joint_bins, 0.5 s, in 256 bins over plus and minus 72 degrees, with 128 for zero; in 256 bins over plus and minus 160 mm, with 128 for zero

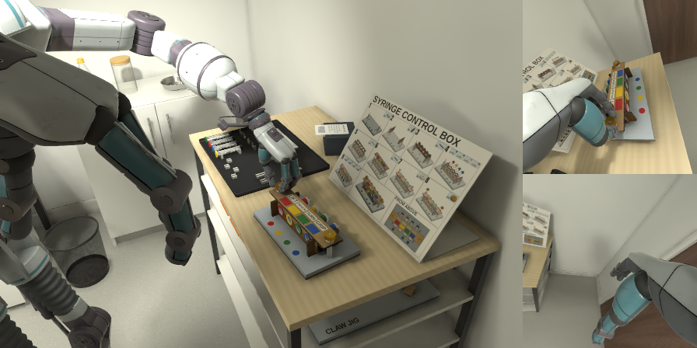R joints 76 68 -35 120 -109 96 -139, 591 -363 534, 0 0 -100, 100 0 0, 119, tips 21 -14 152, 30 130 154, 6 130 155. L joints 63 67 -75 104 65 -38 11, 641 327 99, 0 -1 -100, -86 51 -1, 14, tips 24 -40 152, 34 -75 154, 8 -74 153. Torso joints 556. Base. Camera 769 -581 729, -16 82 -54, 99 14 -7

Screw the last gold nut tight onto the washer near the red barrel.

128 128 128 128 128 128 128 255 128 128 128 128 128 128 128 128 128 132 127 124 122 156 129 87 0 127 128 128 128 128 128 128 127 129 128 128 128 128
